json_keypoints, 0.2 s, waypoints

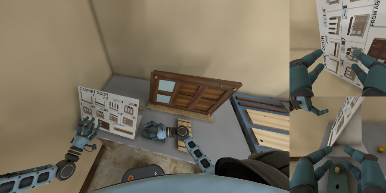R 357 -57 848, 37 86 -34, 92 -39 0, 23, tips 19 -20 131, 19 20 131, -19 20 131, -19 -20 131. L 412 247 936, 92 -38 0, 0 0 -100, 66, tips 18 41 131, 19 -41 131, -19 -41 131, -19 41 131. Base. Camera 127 -11 1463, 63 -10 -77, -16 -99 0
{"right": {"points": [313.3, -160.3, 889.6, 337.6, -48.2, 848.2, 377.4, -65.2, 848.2], "thumb": [18.7, -19.6, 130.8], "index": [18.6, 19.9, 131.0], "middle": [-18.6, 19.6, 131.3], "ring": [-18.6, -20.1, 131.3]}, "left": {"points": [300.7, 293.5, 935.7, 411.7, 247.3, 893.2, 411.4, 247.6, 979.3], "thumb": [18.2, 41.3, 131.0], "index": [18.6, -40.9, 131.1], "middle": [-18.6, -40.9, 130.7], "ring": [-18.6, 41.3, 131.2]}, "base": [0.0, 0.0, 0.000]}

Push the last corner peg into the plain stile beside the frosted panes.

{"right": {"points": [312.4, -160.4, 875.5, 336.6, -48.2, 834.1, 376.8, -65.4, 834.1], "index": [18.6, 20.2, 131.1], "middle": [-18.6, 19.9, 131.3], "ring": [-18.6, -20.4, 131.3]}, "left": {"points": [300.8, 293.5, 935.8, 411.8, 247.4, 893.3, 411.5, 247.6, 979.1], "thumb": [18.2, 41.1, 131.0], "index": [18.6, -40.9, 131.2], "middle": [-18.6, -41.9, 130.7], "ring": [-18.6, 41.2, 131.3]}, "base": [-0.1, 0.0, 0.000]}
